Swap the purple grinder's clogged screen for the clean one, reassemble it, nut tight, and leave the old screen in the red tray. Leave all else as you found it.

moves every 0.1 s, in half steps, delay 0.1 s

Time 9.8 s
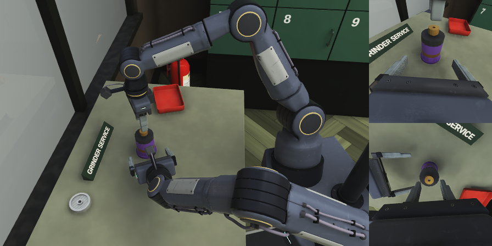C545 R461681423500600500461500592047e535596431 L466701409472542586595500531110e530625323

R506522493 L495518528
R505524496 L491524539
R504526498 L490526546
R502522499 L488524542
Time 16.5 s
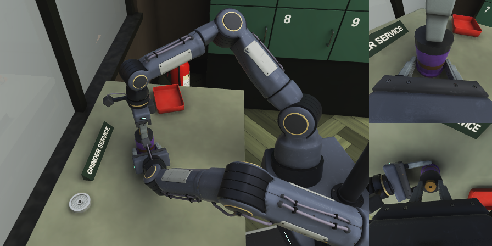C545 R461690423500600500471500596036e529618461 L461710424472542586595500531068e526637335

hold
hold
hold
R502498499500546500500
R502498499500592500500
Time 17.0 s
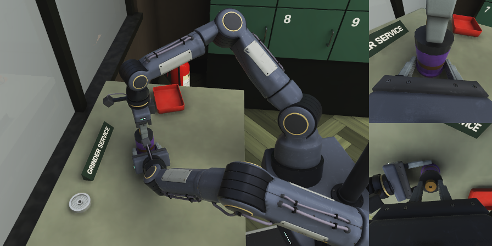C545 R462690423500600500473500596036e529617461 L461710424472542586595500531068e526637335

R501496497500614500500
R502496499500614500500
R502498499501614502500e502484486
R502498499501616502500
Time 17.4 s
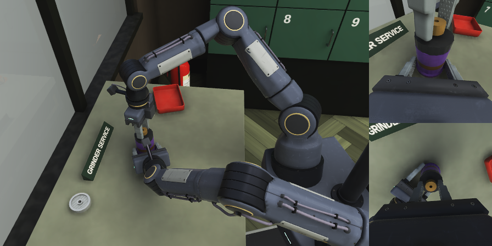C545 R461690423500600500551500586036e530613457 L461710424472542586595500531068e526637335

R504498498500616500500
R503496497500616500500
R502498499500616500500
R502498499500614500500e500490485
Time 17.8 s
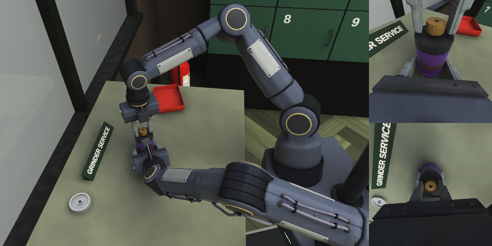C545 R462690423500600500598500520036e531609453 L461710424472542586595500531068e526637335

R502498499500616500500
R502498499500616500500
R502498499501614502500
R504498498501614502500
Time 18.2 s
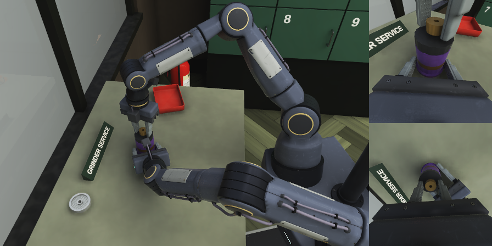C545 R461690423500600500581500441036e531606449 L461710424472542586595500531068e526637335

R504498498500614500500
R502498499500614500500e498494486
R502498499500614500500
R502498499500616500500
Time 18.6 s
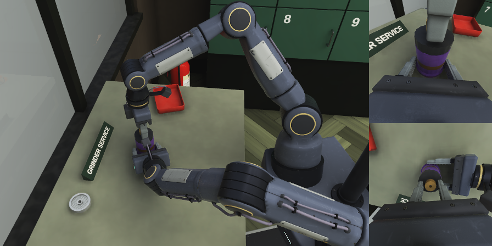C545 R461690423500600500511500401036e532604445 L461710424472542586595500531068e526637335

R501498497500614500500
R501498497501616502500
R504498498501614502500
R504498498500612500500
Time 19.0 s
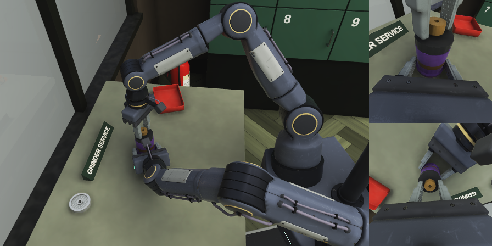C545 R461690423500600500434500425036e532601441 L461710424472542586595500531068e526637335

R502498499498616501500e498496486
R502498499500616500500
R503498501500616500500
R503496497501616502500
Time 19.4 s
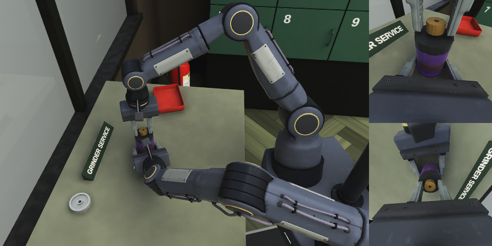C545 R462690423501600500400501498036e532600437 L461710424472542586595500531068e526637335

R501498497501614502500
R502498499500616500500
R502498499500614500500
R504498498500610500500e499496483
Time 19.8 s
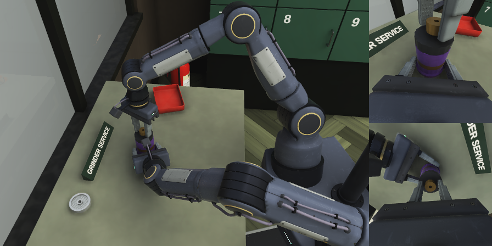C545 R461690423500600500431500572036e532598431 L461710424472542586595500531068e526637335

R503498497501568502500
R502498499501526502500
R502498499500504500500
R502498499500500500465
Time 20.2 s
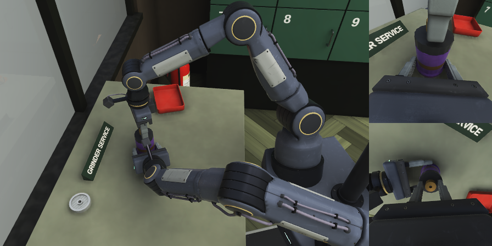C545 R461690423500600500466500594036e533598430 L461710424472542586595500531068e526637335

hold
hold
hold
hold
